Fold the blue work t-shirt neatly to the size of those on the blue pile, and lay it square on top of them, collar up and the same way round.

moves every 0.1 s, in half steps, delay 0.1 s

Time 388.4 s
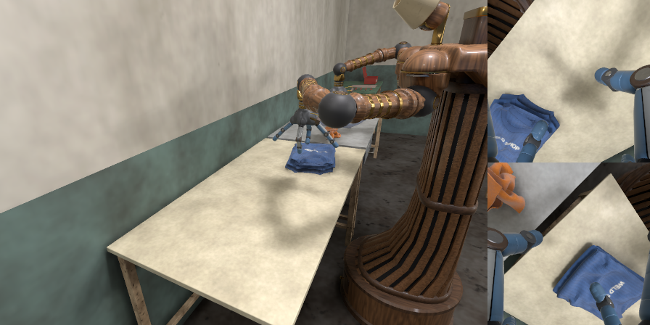C523 R647613707500600499454499411109t500435679i646500657m500564679r354500657e749521719 L562612557499600500454500411109t500565679i646500658m500436679r354500658e564548453

done
